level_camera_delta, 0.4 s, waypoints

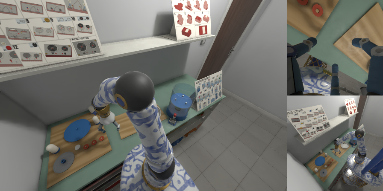R -222 610 331, 0 100 1, 77 -1 64, 85, tips 0 -53 147, 43 25 147, -43 25 147. Base. Camera 1623, 0 69 73, 100 0 0

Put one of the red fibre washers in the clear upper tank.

R432525471499486500486t500510500i492495500m507496500 B500500500
